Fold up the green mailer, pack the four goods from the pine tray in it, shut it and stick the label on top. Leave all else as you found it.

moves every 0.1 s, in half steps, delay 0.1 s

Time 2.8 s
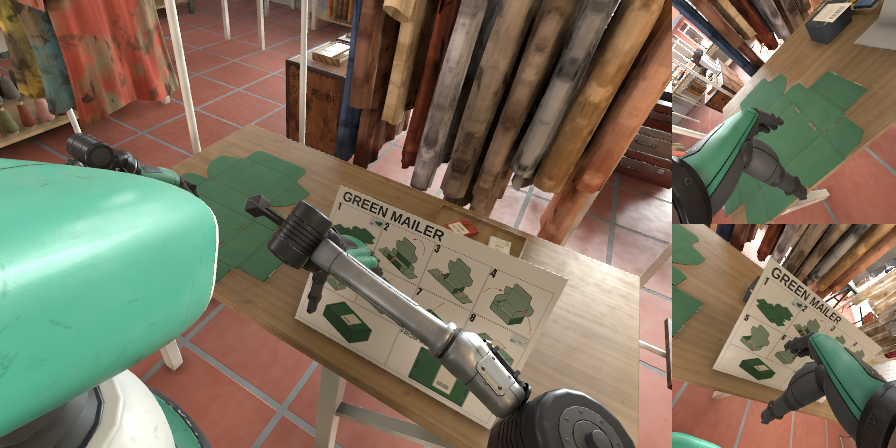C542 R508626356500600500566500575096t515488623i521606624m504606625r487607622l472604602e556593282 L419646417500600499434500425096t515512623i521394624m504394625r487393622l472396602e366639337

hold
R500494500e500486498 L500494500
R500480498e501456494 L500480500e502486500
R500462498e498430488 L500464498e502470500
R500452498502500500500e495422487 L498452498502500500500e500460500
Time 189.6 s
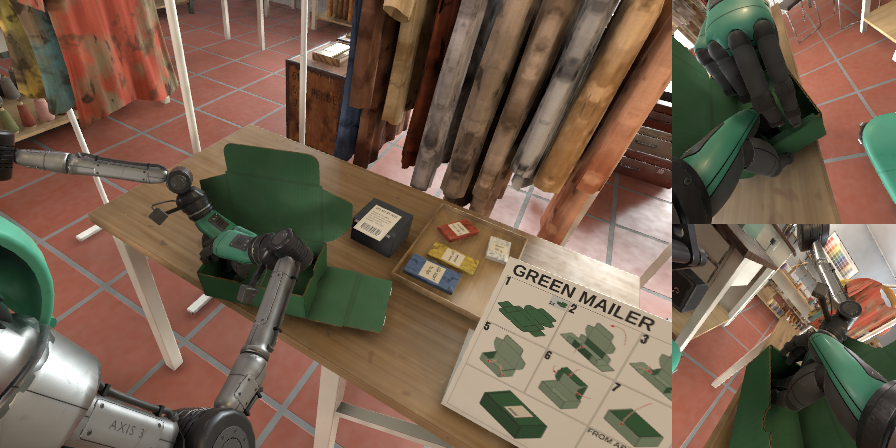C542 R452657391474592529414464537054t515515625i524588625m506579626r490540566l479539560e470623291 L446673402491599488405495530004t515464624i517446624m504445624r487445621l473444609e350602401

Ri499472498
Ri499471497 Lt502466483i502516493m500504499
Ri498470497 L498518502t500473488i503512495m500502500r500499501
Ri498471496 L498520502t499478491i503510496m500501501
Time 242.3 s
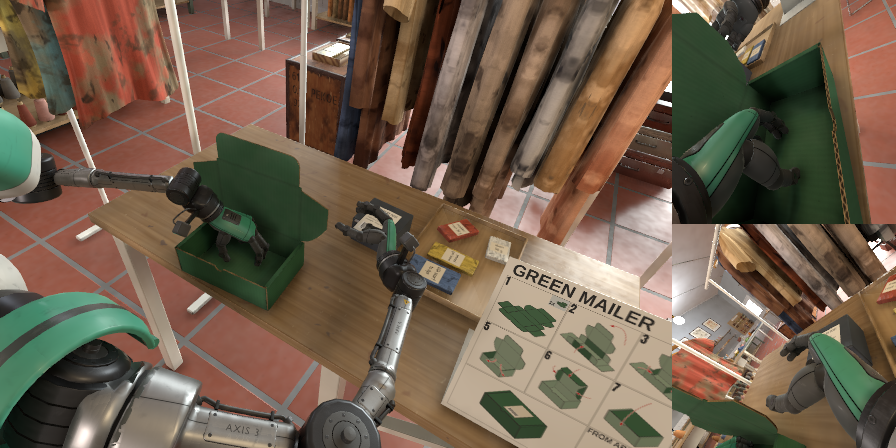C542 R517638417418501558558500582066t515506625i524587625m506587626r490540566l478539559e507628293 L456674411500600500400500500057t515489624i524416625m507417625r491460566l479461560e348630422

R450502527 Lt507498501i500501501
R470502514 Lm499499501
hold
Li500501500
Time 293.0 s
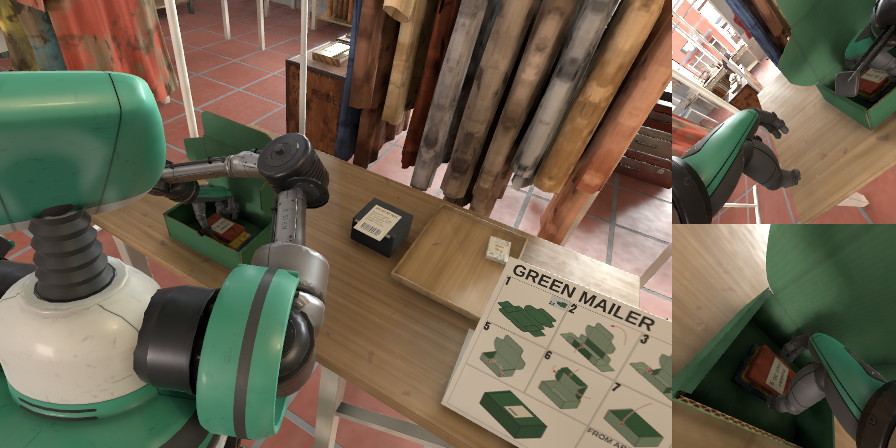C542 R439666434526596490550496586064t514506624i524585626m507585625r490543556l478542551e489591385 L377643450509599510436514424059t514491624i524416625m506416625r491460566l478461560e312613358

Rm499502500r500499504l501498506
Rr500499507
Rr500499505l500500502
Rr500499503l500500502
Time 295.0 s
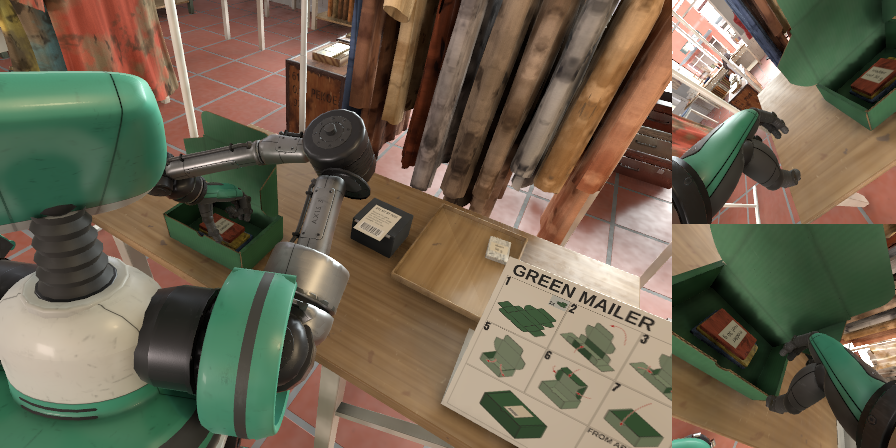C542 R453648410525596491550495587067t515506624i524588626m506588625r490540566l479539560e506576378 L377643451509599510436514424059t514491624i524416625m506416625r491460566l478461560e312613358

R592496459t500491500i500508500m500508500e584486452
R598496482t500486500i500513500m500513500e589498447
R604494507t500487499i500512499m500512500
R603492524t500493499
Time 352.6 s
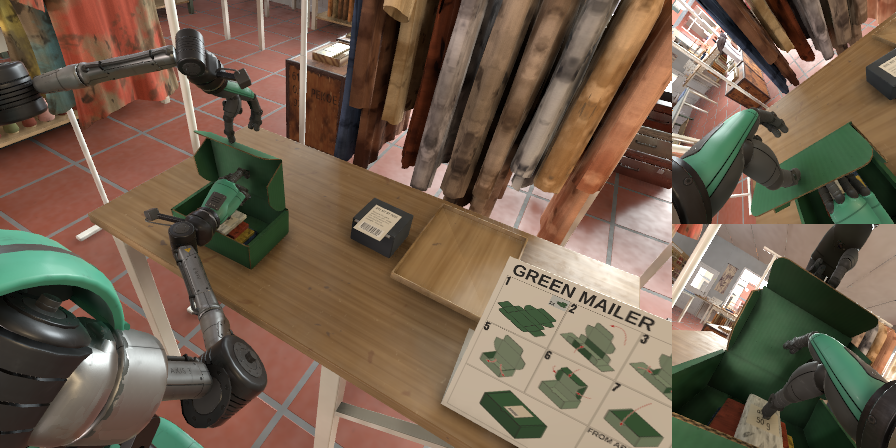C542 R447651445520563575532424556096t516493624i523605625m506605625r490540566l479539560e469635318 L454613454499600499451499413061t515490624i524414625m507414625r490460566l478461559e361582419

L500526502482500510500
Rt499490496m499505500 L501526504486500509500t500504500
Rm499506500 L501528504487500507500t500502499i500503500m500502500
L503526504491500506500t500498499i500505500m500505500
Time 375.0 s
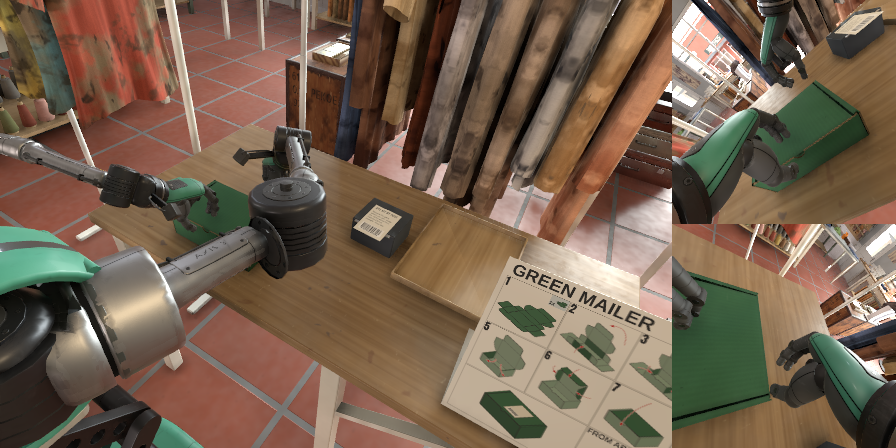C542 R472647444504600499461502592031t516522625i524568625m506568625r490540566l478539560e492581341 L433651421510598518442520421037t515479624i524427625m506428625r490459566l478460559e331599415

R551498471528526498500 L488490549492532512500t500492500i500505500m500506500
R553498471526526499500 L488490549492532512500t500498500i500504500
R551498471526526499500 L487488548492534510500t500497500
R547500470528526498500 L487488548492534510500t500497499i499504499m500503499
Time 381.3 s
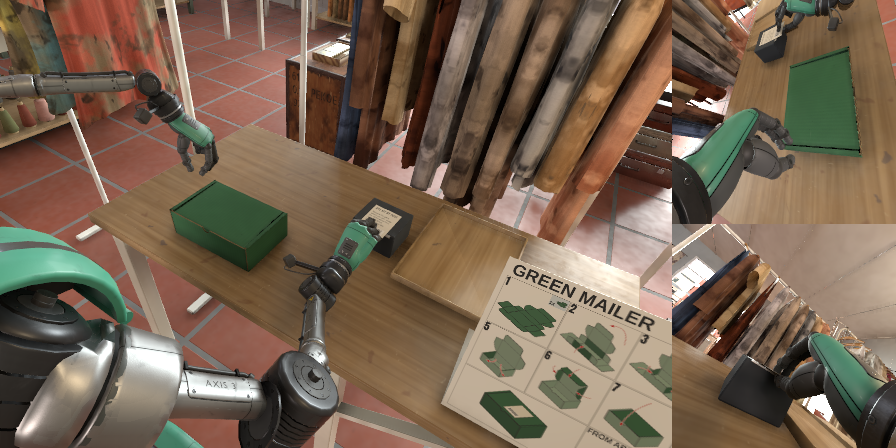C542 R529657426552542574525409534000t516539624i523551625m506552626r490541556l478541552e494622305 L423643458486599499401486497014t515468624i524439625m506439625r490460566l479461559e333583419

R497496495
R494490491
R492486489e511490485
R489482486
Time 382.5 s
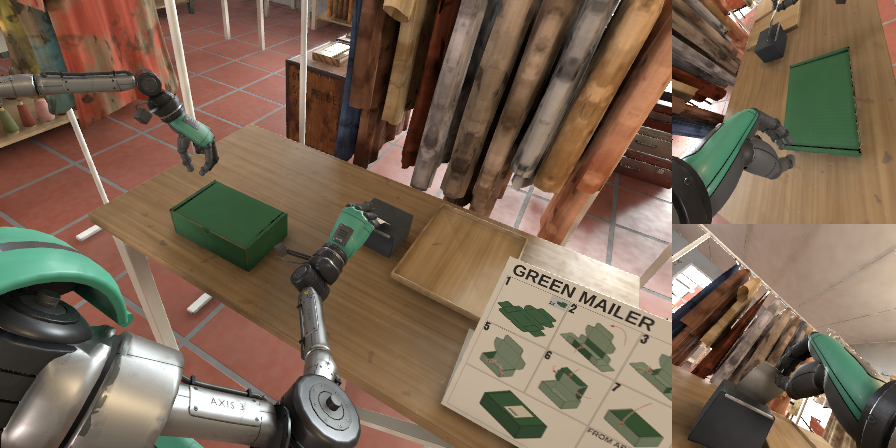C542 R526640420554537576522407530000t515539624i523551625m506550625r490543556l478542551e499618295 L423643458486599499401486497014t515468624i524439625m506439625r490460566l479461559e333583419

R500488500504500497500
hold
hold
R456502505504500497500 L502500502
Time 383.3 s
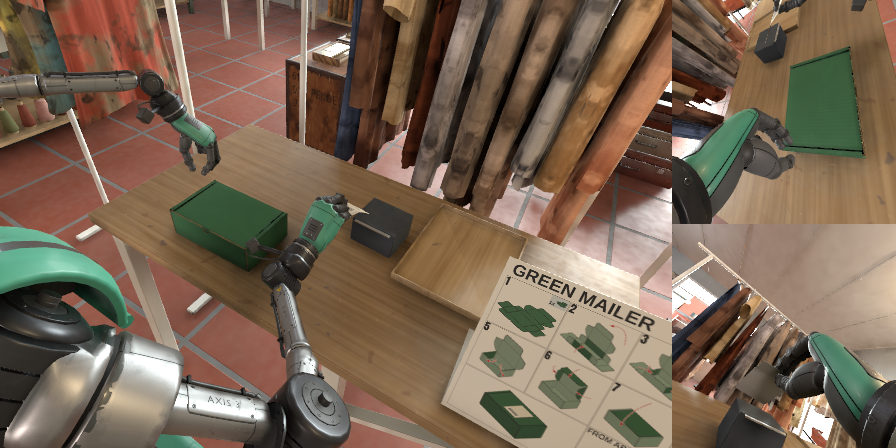C542 R510636421554530579517405525000t515539624i523551625m506550625r490543556l478542551e497620297 L424643459486599499401486498014t515468624i524439625m506439625r490460566l479461559e335583419

R397504513507498494500
R397504515507496496500
R397506515507496496500
R398504513507498494500 L500500500
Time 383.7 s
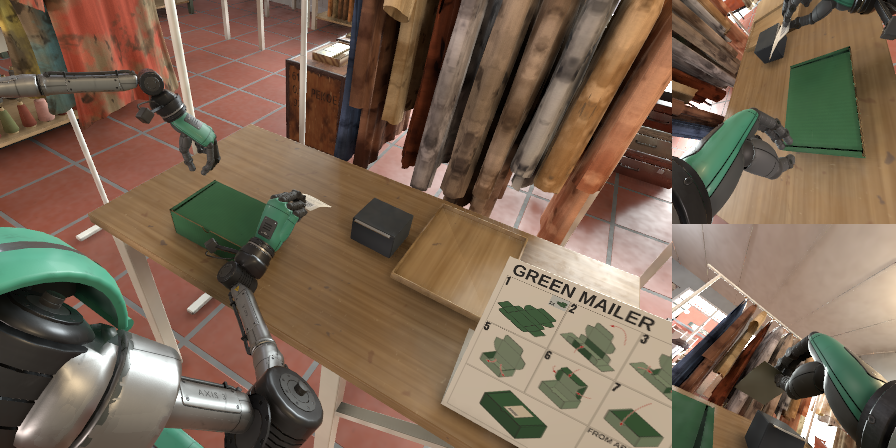C542 R485637425553523582513403519000t515539624i523551625m506550625r490543556l478542551e489628303 L424643459486599499401486498014t515468624i524439625m506439625r490460566l479461559e334583419

R398506513507498494500e457522537 L502500500
R397506515507496494500 L509502494
R397504515507496494500 L518502490
R397506513507496496500 L529504484
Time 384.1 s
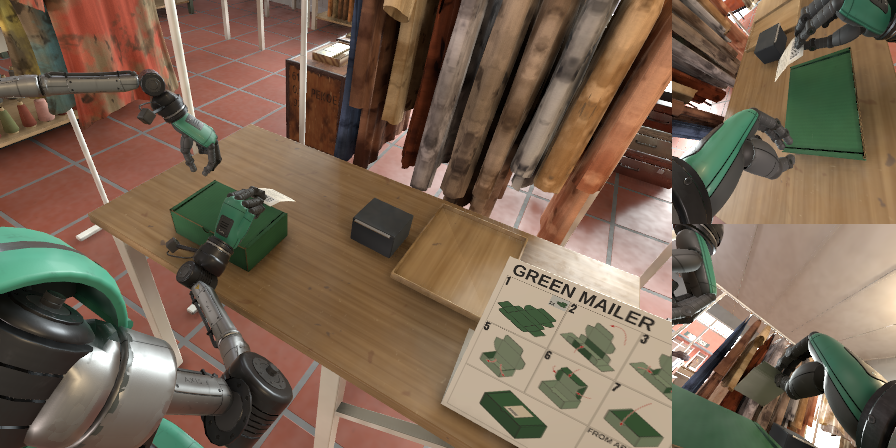C542 R462638427552517584509401514000t515539624i523551625m506550625r490543556l478542551e479633311 L425643458486599499401486498014t515468624i524439625m506439625r490460566l479461559e335584419

R400506512507496496500t500511496i499495498m499495497 L540506477
R419514513 L550508473
R441522510498498500500 L553506471
R469532506493498504500 L553508471
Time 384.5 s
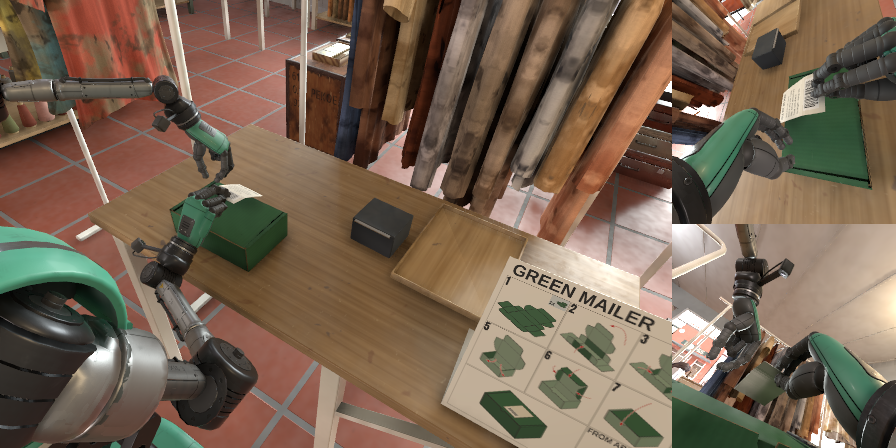C542 R442640430551512585507401510000t515540623i524551625m505550625r490543556l478542551e466637318 L434645453486599499401486498014t515468624i524439625m506439625r490460566l479461559e341585420

R492538502489500506500 L551508471
R499538496486500509500 L546510474e535498499
R497532495484500509500 L539514480
R497518495489500506500 L526518487
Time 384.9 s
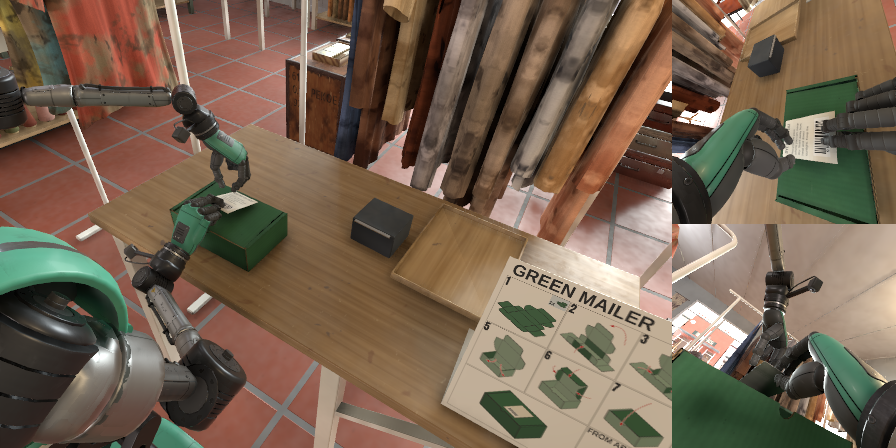C542 R440648430550521584511402518000t515540623i524551625m505550625r490543556l478542551e461639318 L444647448485599499401485498014t515468624i524439625m506439625r490460566l479461559e349585420

L514526491
R500500500 L507530496
L502532500
L498532500
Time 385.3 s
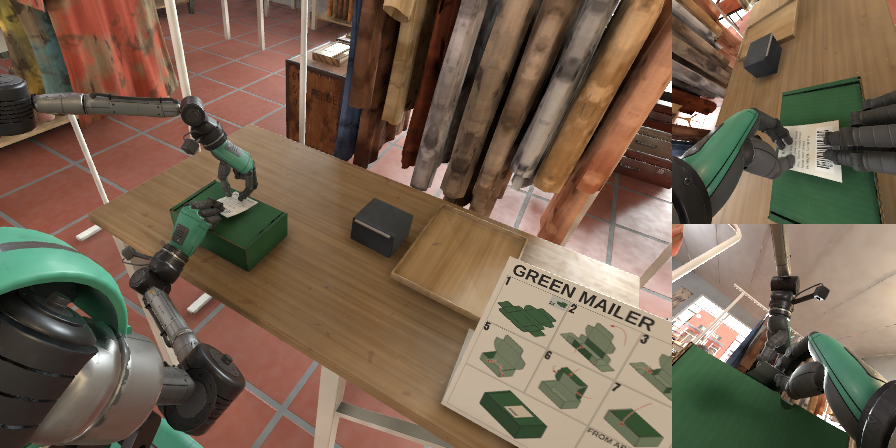C542 R439650430549526583513403522000t515540623i524551625m505550625r490543556l478542551e461639317 L448652446486599499401486498014t515468624i524439625m506439625r490460566l479461559e353588419

L500528500
L498524498i500498501
Lm500497502
L492520502i501494502m500495502
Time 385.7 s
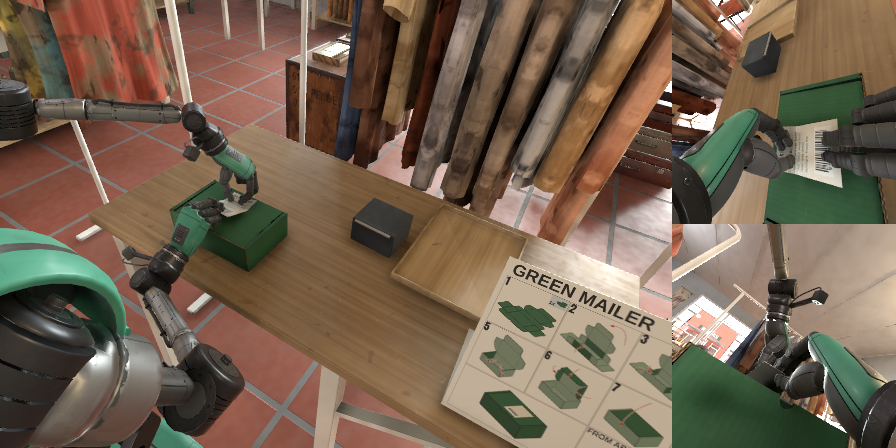C542 R439650430549526583513403522000t515540623i524551625m505551625r490543556l478542551e461639317 L449655445487599500401487498010t515468624i523443623m506442623r490460566l479461559e354590419

Li501493503m500494503
Li501492503
Li502491503m501493503
Rt500508497i499496499m500496498 Li502490503m501493503
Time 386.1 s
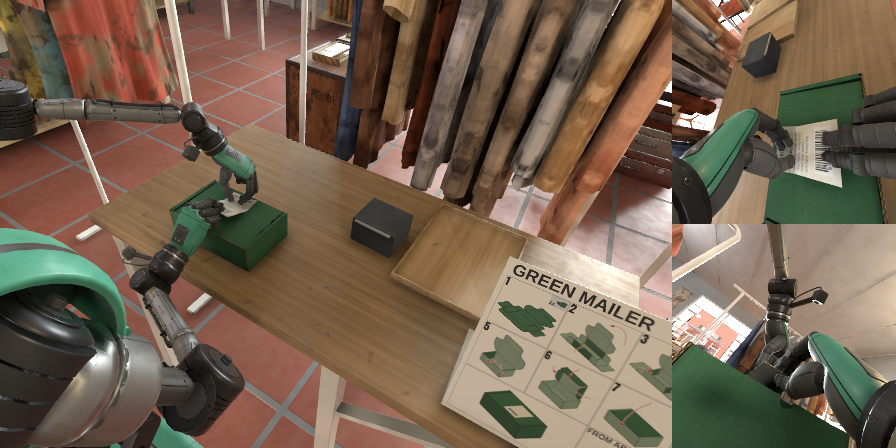C542 R439650430549526583513403522000t515539623i524551625m505551625r490543556l478542551e461639317 L449655445488599499401488498011t515468624i523443624m506441624r490460566l479461559e354590419

R500498500t500503499i500499499m500499499 L494522501i502489503m501493503
R500494500t500499500i500501500m500501500 L494524501i502489504m501492504
R500494500t500499500i500502500 L494526501i502488504
R498494498t500499500i500502500m500502500 L494528501i502487504m500491504
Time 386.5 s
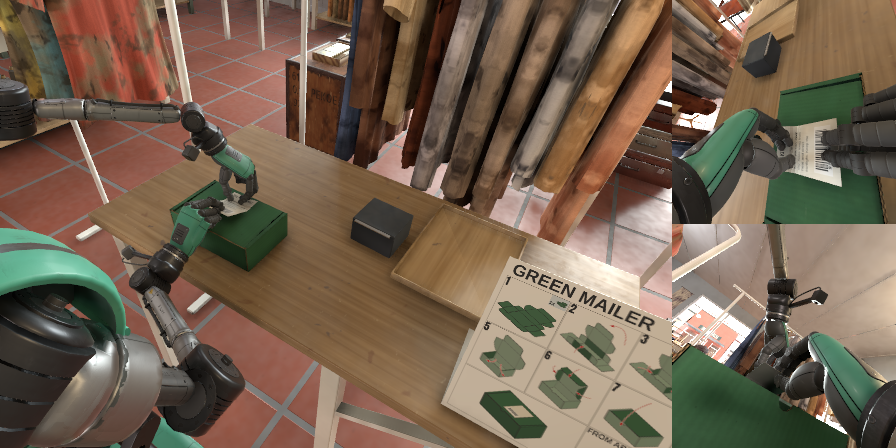C542 R439649429549526583513403522000t515537624i524551625m505551625r490543556l478542551e461639317 L449655446488599500401488498011t515468624i523443624m506441624r490460566l479461559e354590419

R498494498t500499499i500503500m500503500 L494530501i502486503
R498494500t500497499i500508500m500508500r500499501l500499501 Li502485503m500491504
R498494500t500495499i500510500m500510500r500499502l500500503 Li502484503m501490504
R498494498t500495499r500498506l500499503
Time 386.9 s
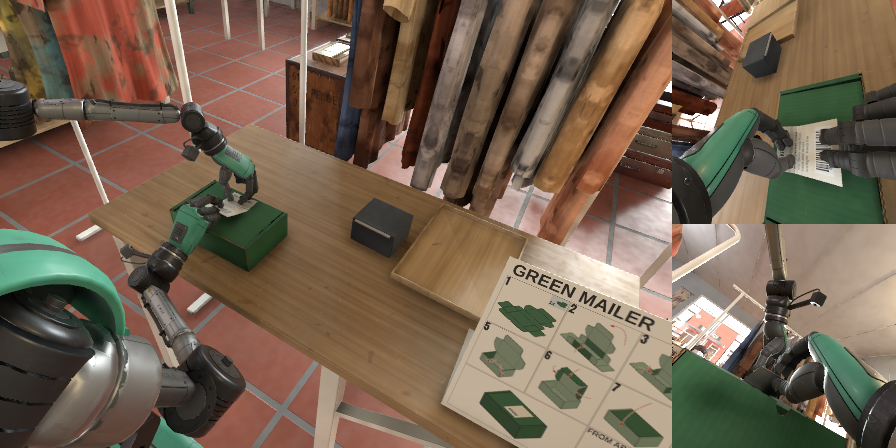C542 R439648429549526583513403522011t515530624i524557625m505557625r490542556l478541551e462639317 L449655446488599500401488498011t515468624i523443624m506441624r490460566l479461559e354590419

R494494491t500497499r500499504l501498506 Li503483504m501489504
R488494482i500502501m501502500l501499503 Li503482504
R483494477498500502500t499504499r500498503l500500503e507502486 Li503481504m501488505
R478494472t498507498r500498503l500500502
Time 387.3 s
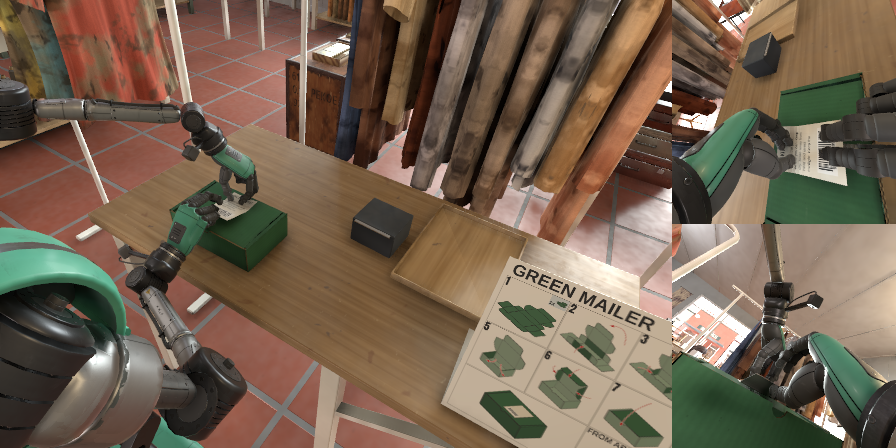C542 R439647427550526583513403522027t516521625i524563625m506563625r490541561l478540557e462639316 L449655446488599500401488498012t515468624i523442625m506440625r490460566l479461559e354590419

R478492472t499508498r500499503 Li502481503
R481494475t500509498 Lm500489504
R484496483t500509498r500501501l501500501 Li502483503
R486496491498498502500t500511498r500501501 Lm500491503
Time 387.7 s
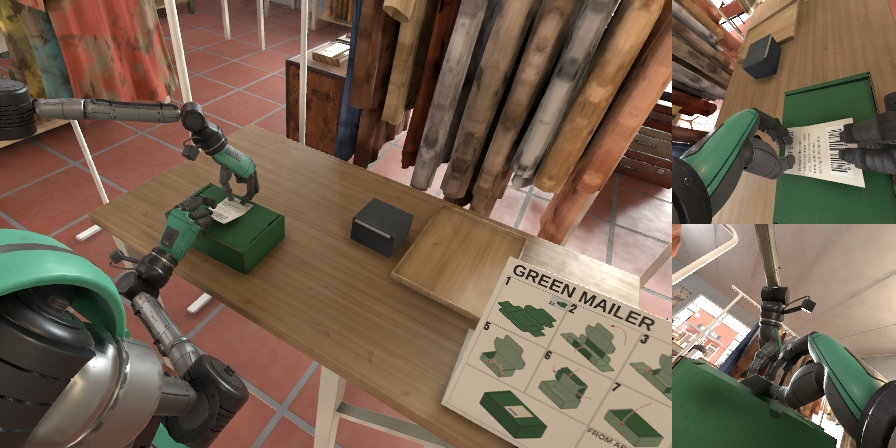C542 R437647423550526583514403522026t514523625i524564626m506563625r490539564l478540559e463640313 L449655445488599499401488498015t515468624i524439625m507438626r490460566l479461559e354590419

Rr500501501l501499501
Rt500502501r500500501 Lm500492503
R503502505498500500500 Li502487502
Rt500498501 Li502489502m500495503
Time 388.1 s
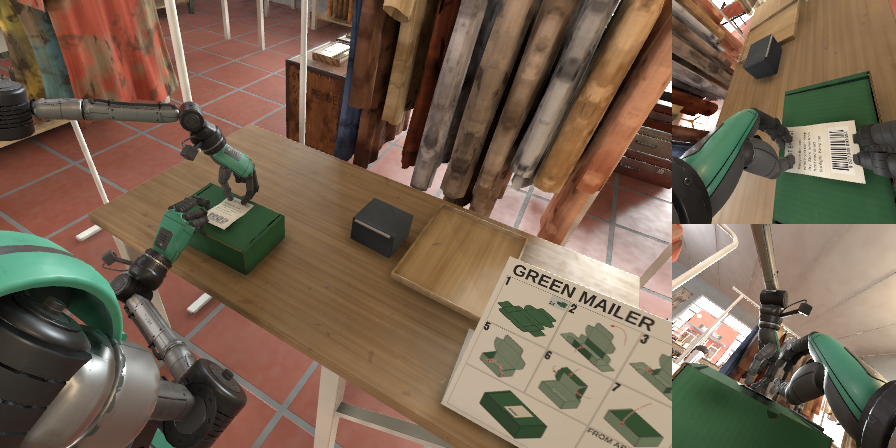C542 R434646421549527583514404523017t514532624i524564626m506563625r490540566l479539560e463640312 L449654445489599500401489498018t515468624i524435626m506436626r490460566l479461559e353590419

R511500494498500500500t501492500i500506499m500507500
R525492472t501491500i500508500m500508500 Li502489502m500495503
R531488463494500499500 L492526502i502490502m500495502
R532490467489502496500 L489510498500498508500m500495502
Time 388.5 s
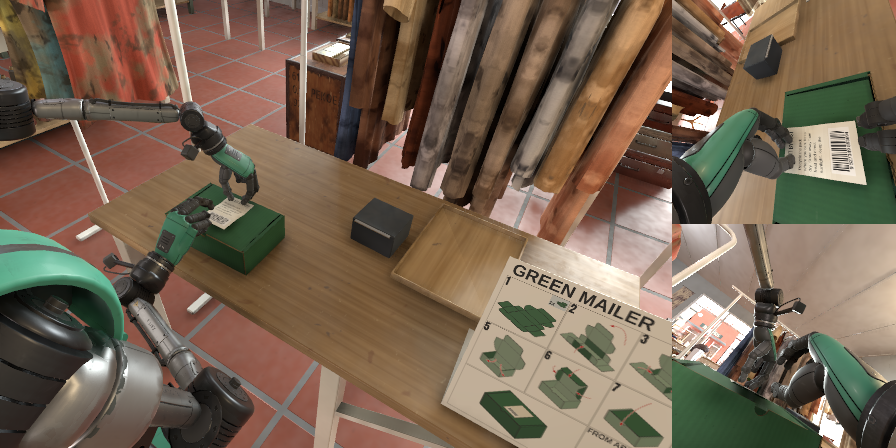C542 R438644417549528583514404524031t515524624i524570625m506570625r490540566l479539560e466640309 L449654445489599500401489498017t515468624i524436626m506437626r490460566l479461559e354590419

R527492474484504493500t500499500 L486496491m500497502
R523494481480506492500 L481486479499498504500i501494501
R521494483478506490500 L476482464i500499500m500502500e466480505
R519492482478506490500 L470484451i499508498m500505498
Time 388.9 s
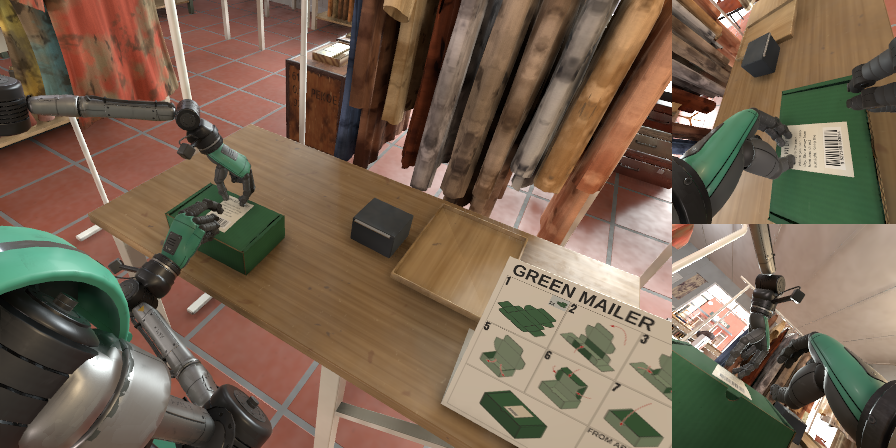C542 R444643412553536577510408537034t515522624i524571626m506571625r490540566l479539560e472639301 L446652443486599499401486497023t515468624i525427628m506433628r490460566l479461559e350588419

R521494481478506490500 L474498452i499510498m500505497
R521496483478506490500 L484516473i499508498
R520496486478506490500 L494528493i499504499
R521496485478506490500e517492492 L500534498
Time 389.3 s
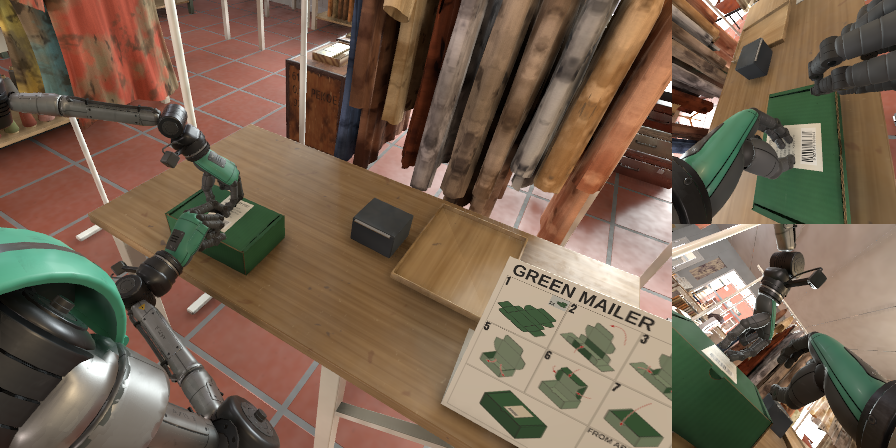C542 R448642407559544567505415552034t515522624i524571626m506571625r490540566l479539560e476638297 L441653435486599499401486496015t515468624i524438626m506438625r490460566l479461559e343586420

R521494483476506491500 L500528500
R519494484476506491500
R520496486478506490500 L494512499
R520498488478506490500 L492498500i501496502
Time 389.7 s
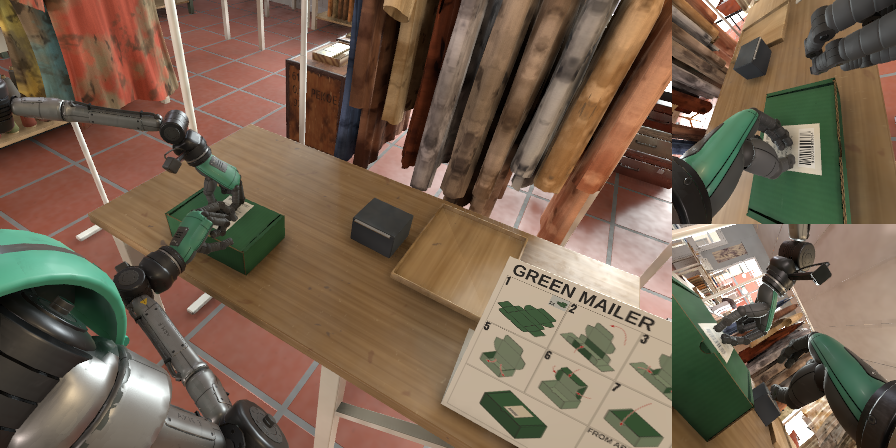C542 R453641403565551556501425566034t515522624i524571626m506571625r490540566l479539560e479637296 L442655434487599499401487497012t515468624i523442624m506440624r490460566l479461559e344588419

R522496487476506491500 L491486496i501495502m500497502
R521494485476506491500 L491478487m500499501
R519494484478506490500 L487476476i500500499
R519496482478506490500 L478484462m500501499e471484500
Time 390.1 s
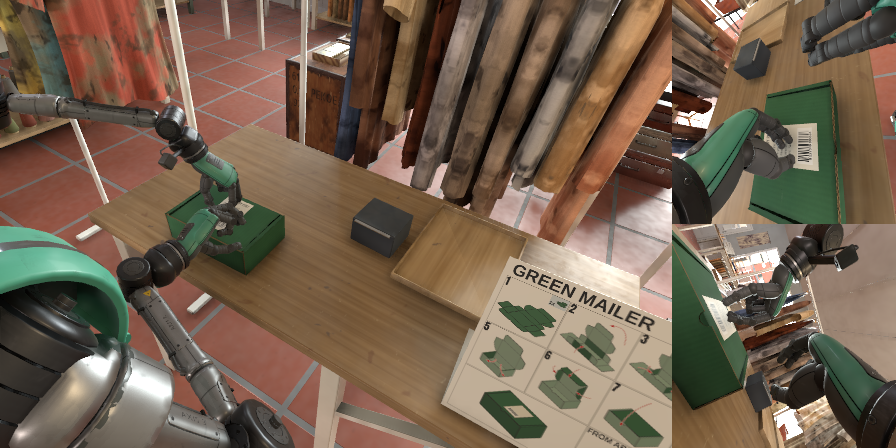C542 R458641400571554544499438578034t515522624i524571626m506571625r490540566l479539560e481636295 L440652433486599499401486497016t515468624i524437626m506438626r490460566l479461559e342587420

R516496487482504491500 L478500462i500501499
L487518478i500501500
L496528493
L500532500
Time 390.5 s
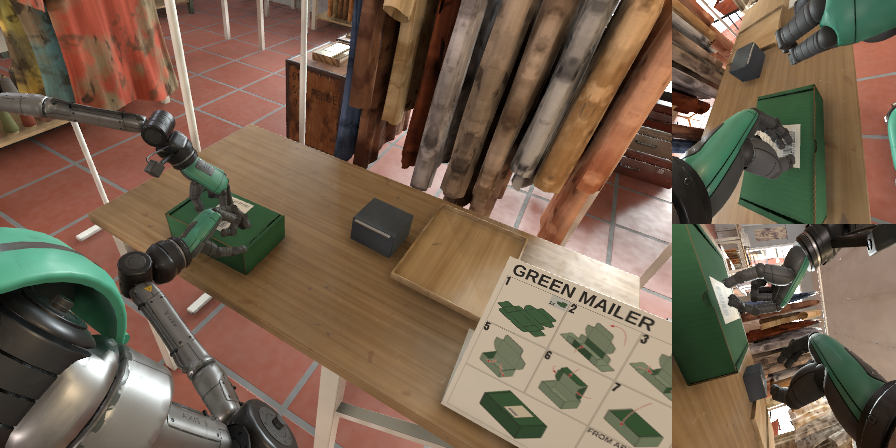C542 R460640397575555537498446584034t515522624i524571626m506571625r490540566l479539560e482635295 L437653426486599499401486497014t515468624i524438625m506439625r490460566l479461559e337586419

L500528500
hold
Li500496502
Lm500497502
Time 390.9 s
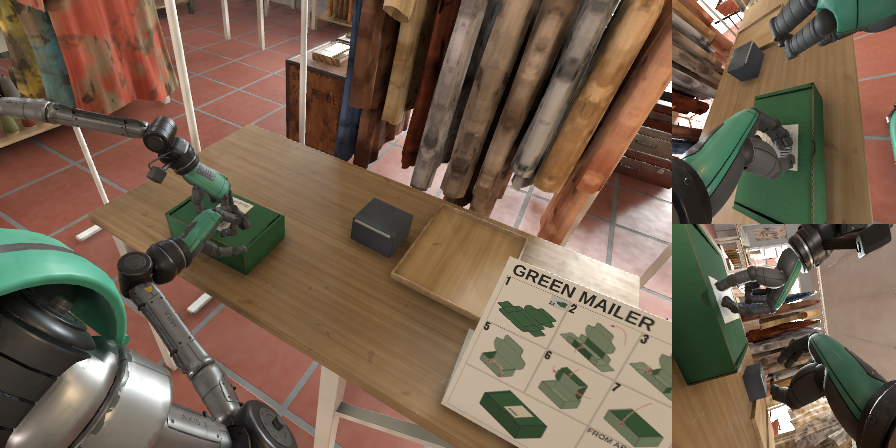C542 R461640397575555537498446584034t515522624i524571626m506571625r490540566l479539560e482635295 L438656426487599500401487497012t515468624i523442624m506441624r490460566l479461559e338587419

Li501495502
Li501494502m500496502
Li501493502
Lm500496502
Li502492503
R501502504 Li502492503m501495503
Li502491503
R501502504 L494518501
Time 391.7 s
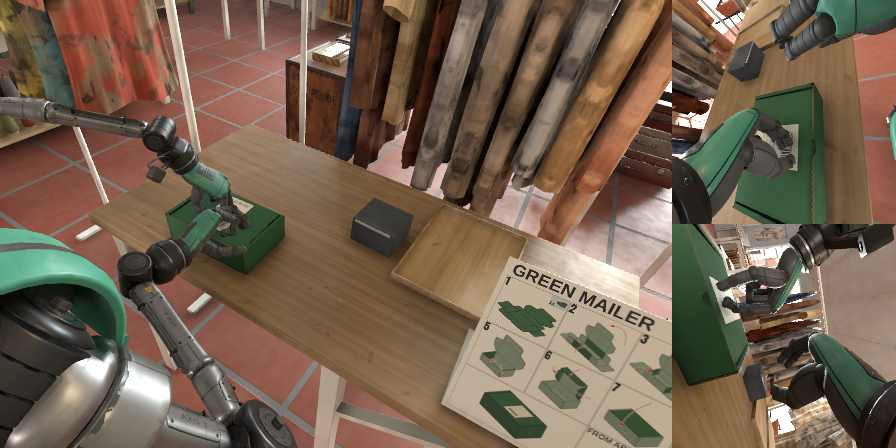C542 R460640397575555537498446584034t515522624i524571626m506571625r490540566l479539560e482635295 L437655426487599500401487497012t515468624i523442625m506440625r490460566l479461559e338587419

Li502490502m500495502
Li502490502
R508500500496502499500 L496516501i502489502
R544500485485504495500e526482488 L496494501
R579500469473506489500e547466472 L494470501t500502500i502486502m500493502
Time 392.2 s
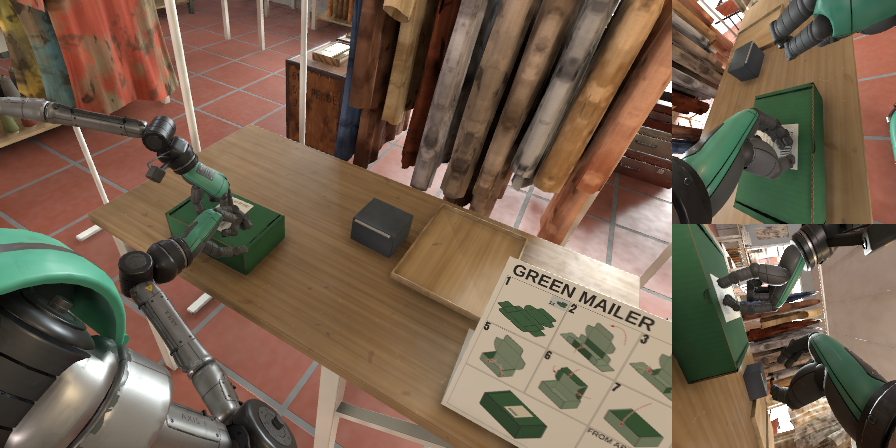C542 R462640397576555535499448585034t515522624i524572626m506571625r490540566l479539560e482635295 L437655426487599500401487497014t515468624i524439625m506438625r490460566l479461559e337587419

R596498462469508486500e550460463 L491452504t500508500i500485500m500490500
R597498458467508486500e546456464 L477448509t500513500i499492499m500490499
R595498456467508486500e544454464 L451460520i499498499m500494499
R594498458467510486500e540452467 L427472531t500506500i499503499m500498499
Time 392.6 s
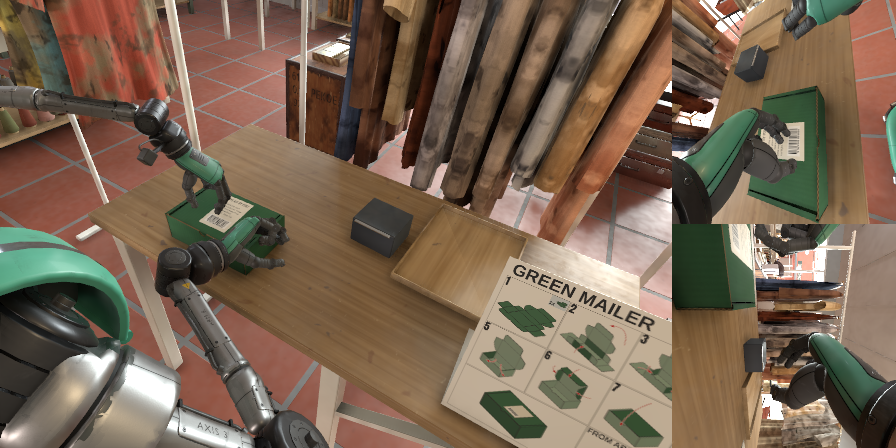C542 R483640388583553518499470595034t515522624i524572626m506571625r490540566l479539560e492626288 L433646428486599499401486497038t515477625i524423626m506426626r490460566l479461559e334583419

R594500460467510486500 L418476537
R596500460467508486500 L418478537
R598502459467508486500 L417480533
R597502458467510486500 L417478535
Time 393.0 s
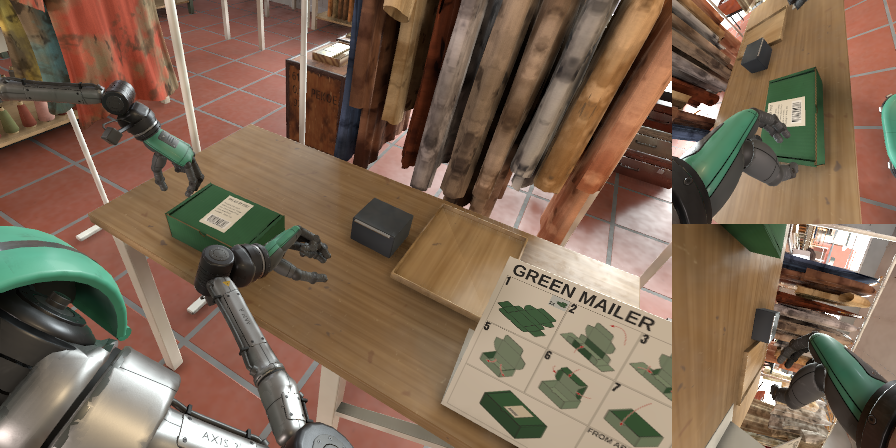C542 R505640379589546500503495600034t515522624i524572626m506571625r490540566l479539560e500616280 L415641436486599499401486496040t515481624i524426625m506426625r490460566l479461559e319581415

R595500458467510486500 L417478535
R595502458467508486500 L421480535
R596502460467508486500 L451490520
R597502458467508486500 L485498507
